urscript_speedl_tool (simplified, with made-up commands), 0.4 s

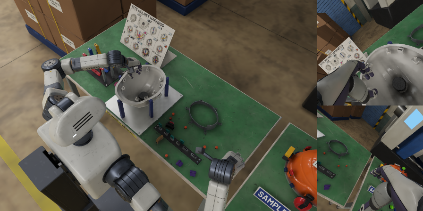R 263 1009 386, 0 100 0, 69 0 72, 96, tips 15 -12 123, 21 106 124, 4 106 125, -13 107 122, -28 104 102. L -137 1141 997, 1 100 1, -68 1 -73, 33, tips 15 -22 124, 24 -71 125, 6 -71 126, -10 -40 66, -21 -39 60. Base. Camera 2113, 0 83 56, 100 0 0

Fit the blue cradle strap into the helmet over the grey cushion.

right: speedl(in_tool([0.000, 0.000, 0.000, 0.00, 0.00, 0.00]), a=5)
right: rq_move(0)
right: set_thumb([0.000, 0.000, 0.000])
right: set_index([0.000, 0.000, 0.000])
right: set_middle([0.000, 0.000, 0.000])
right: set_ring([0.000, 0.000, 0.000])
right: set_little([0.000, 0.000, 0.000])
left: speedl(in_tool([-0.224, 0.004, -0.029, 0.02, 0.01, 0.00]), a=5)
left: rq_move(167)
left: set_thumb([0.000, 0.000, 0.000])
left: set_index([0.000, 0.000, 0.000])
left: set_middle([0.000, 0.000, 0.000])
left: set_ring([0.000, 0.000, 0.000])
left: set_little([0.000, 0.000, 0.000])
set_base([0.000, 0.000, 0.000])
